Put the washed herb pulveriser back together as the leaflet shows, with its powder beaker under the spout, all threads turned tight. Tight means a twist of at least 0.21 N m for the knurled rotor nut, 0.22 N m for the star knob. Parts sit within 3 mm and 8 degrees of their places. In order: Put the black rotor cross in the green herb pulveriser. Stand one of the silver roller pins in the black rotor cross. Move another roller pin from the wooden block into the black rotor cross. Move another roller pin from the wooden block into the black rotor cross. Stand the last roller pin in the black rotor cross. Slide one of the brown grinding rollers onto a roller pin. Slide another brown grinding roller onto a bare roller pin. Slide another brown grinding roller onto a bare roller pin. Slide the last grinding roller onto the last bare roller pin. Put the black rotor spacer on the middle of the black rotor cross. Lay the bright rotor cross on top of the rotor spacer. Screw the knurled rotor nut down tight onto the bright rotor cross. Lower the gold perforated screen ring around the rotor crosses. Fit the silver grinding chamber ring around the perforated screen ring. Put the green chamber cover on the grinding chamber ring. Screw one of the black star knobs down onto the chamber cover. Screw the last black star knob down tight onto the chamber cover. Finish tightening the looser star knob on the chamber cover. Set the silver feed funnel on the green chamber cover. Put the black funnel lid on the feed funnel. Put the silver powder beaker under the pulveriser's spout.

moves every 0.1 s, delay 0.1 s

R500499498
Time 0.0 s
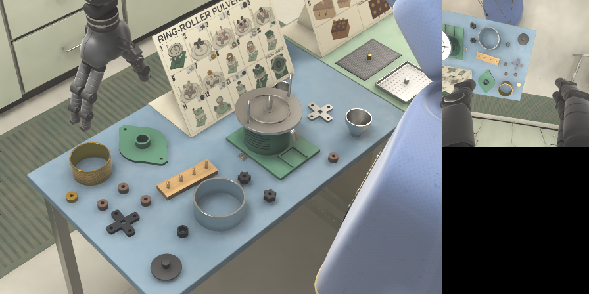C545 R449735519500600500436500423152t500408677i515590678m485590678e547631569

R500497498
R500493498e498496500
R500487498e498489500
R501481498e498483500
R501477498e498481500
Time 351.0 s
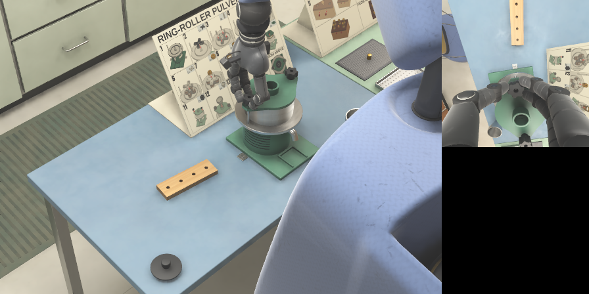C545 R523787577500600501450499587021t500476676i515516678m485524678e625671585

R501499498500464500500t500490500i500515499m500508499e501496500
R501499498500456500500i500517499m500505500
R500498498500453500500t500495501i500515499m500504500e498492499
R501499499500452499500t500500501i500505500
R501497500500452500500i500499500
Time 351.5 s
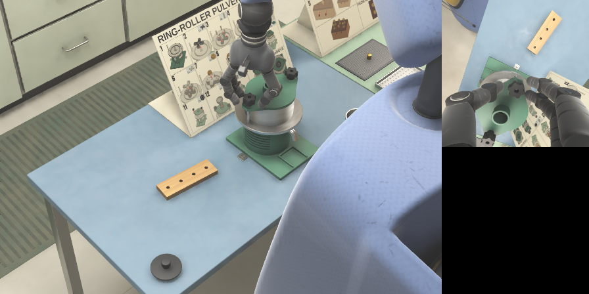C545 R524787576500600500405500533044t500466676i515533678m485531678e625668585

R501498499500452500500e501494500
R500499499501452500500i500498500
R499498500501452500500e496490499
R501499499500453499500
R500497499500453500500
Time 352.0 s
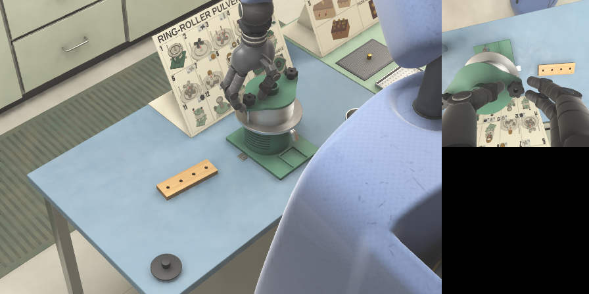C545 R524787577500600500416500445042t500467677i515532678m485531678e624664585

R500498500500452500500e498492499
R500499500500452500500
R499498499500452500500
R499498499500452500500e496492499
R500499500501453500500
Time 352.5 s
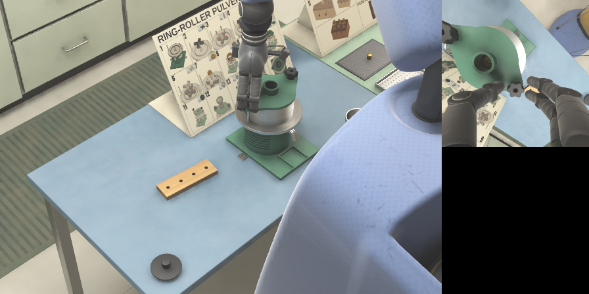C545 R524787577500600500492500400042t500467677i515532678m485531678e623659584

R499498500501453500500
R499498499500452500500e496492499
R498499499500452500500
R498499499500452500500
R499498498500452500500e496492499
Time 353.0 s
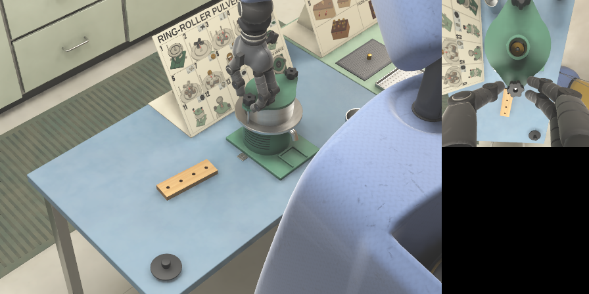C545 R524787578500600500574500432042t500467677i515532678m485531678e621654583

R499498498500453500500
R499499498500453500500e493489498
R499499498500452500500
R498497498501452500500
R500498498500452500500
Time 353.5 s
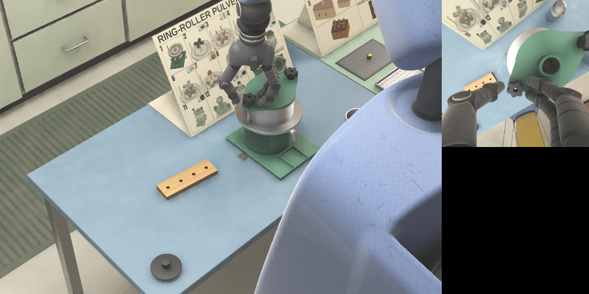C545 R523787578500600500600500508042t500467677i515532678m485531678e617648582

R499498498500452500500e495490498
R500499497500453500500
R500499497500456500500
R499498498500472500500e497496499
hold
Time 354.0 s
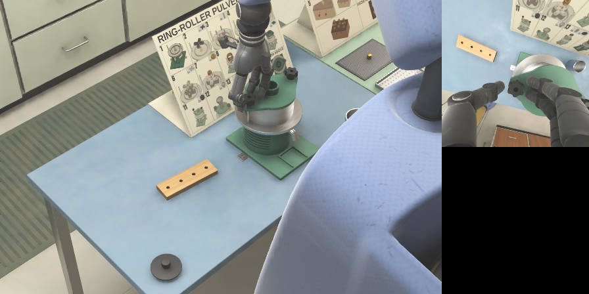C545 R523787577500600500549500587042t500467677i515532678m485531678e614642581

R500499498
hold
hold
hold
Rt500506500i500496501m500495500
hold
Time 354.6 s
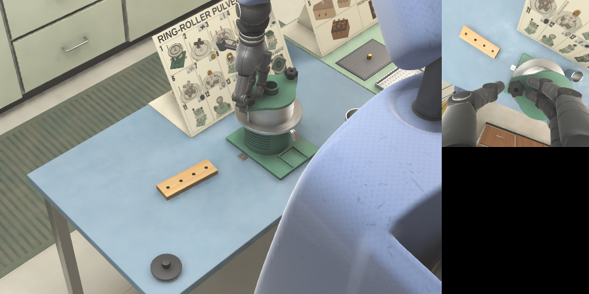C545 R523787577500600500542500591042t500467677i515532678m485531678e613641581

Rt500506500i500495500m500495500
Rt500506500i500494500m500495500
Rt500506500i500494500m500495500
Rt500506500i500495500m500495500
Rt500500499i500494500m500499500
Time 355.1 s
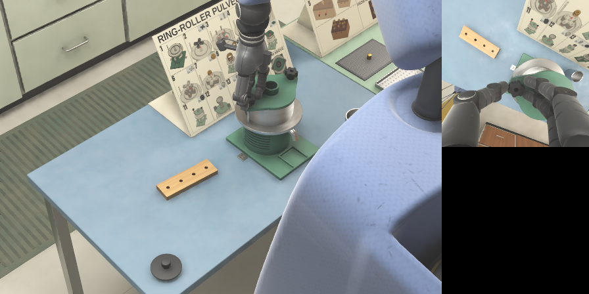C545 R523787577500600500542500591028t500475677i515526678m485525678e613641581

Ri500494500
Ri500494499m500500499
Ri500494500
Ri500494500
Ri500499500
Rt500505499i500497498m500496499
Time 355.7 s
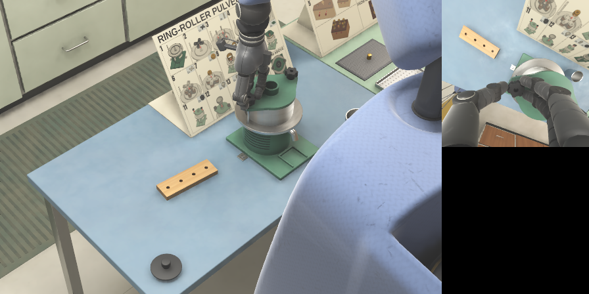C545 R523787577500600500542500591024t500474676i515517679m485525678e613641581

Rt500509497i500493496m500493498
Rt500512496i500491496m500491498
Rt500509497i500492497m500493498
R500498499500506500500t500507498i500493498m500494499e505509502
R500497499500517500500e512520505
R500497500500530500500i500494498
R500498500500541500500t500508498i500493498m500493498
